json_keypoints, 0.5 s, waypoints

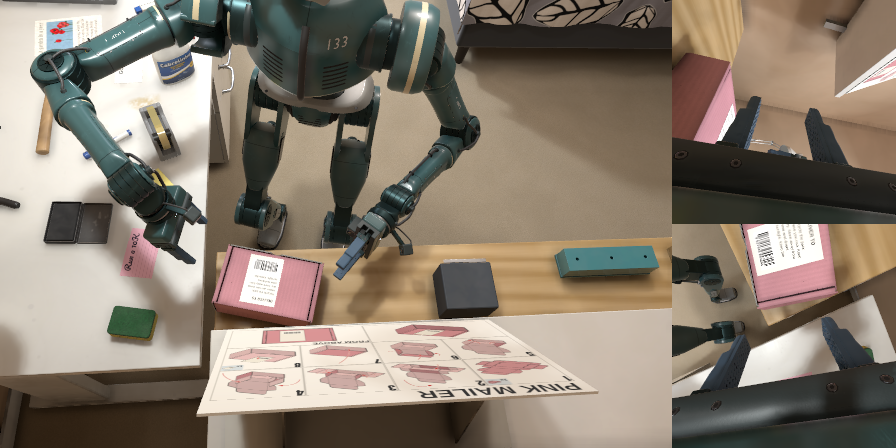R 479 -152 226, 0 38 -93, 100 2 0, 80. L 471 153 202, 89 -46 1, -1 1 100, 50. Base. Camera 876 125 1223, -44 0 -90, -17 98 8
{"right": {"points": [479.6, -197.3, 337.4, 429.3, -153.0, 226.0, 529.4, -151.2, 226.5]}, "left": {"points": [365.1, 208.5, 201.1, 471.1, 153.1, 237.6, 471.7, 152.5, 167.3]}, "base": [0.0, 0.0, 0.000]}

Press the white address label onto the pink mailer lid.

{"right": {"points": [480.9, -202.9, 339.6, 430.3, -158.9, 228.1, 530.4, -157.1, 228.4]}, "left": {"points": [364.6, 208.1, 200.6, 470.6, 152.7, 237.1, 471.2, 152.1, 166.8]}, "base": [-0.1, 0.0, 0.000]}
